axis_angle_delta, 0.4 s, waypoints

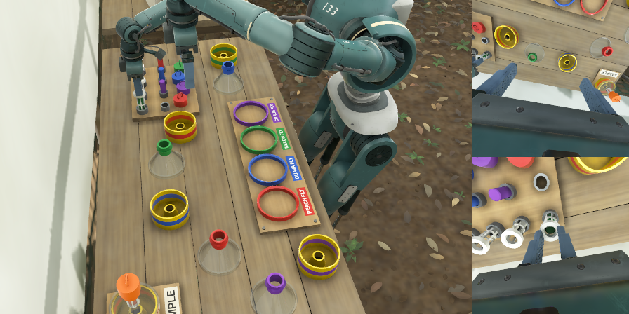R 636 -148 109, 1 0 -100, 0 100 0, 25. L 493 170 391, 0 0 -100, 0 100 0, 110. Base. Camera 541 1125 1053, -12 -69 -71, -99 17 0

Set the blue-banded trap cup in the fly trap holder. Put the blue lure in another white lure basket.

right position: 0.1 0.0 0.2; rotation: 0.66 -0.08 -0.75 0.1; gripper: 3.4
left position: 0.5 0.6 -0.9
base: 0.0 0.0 0.0
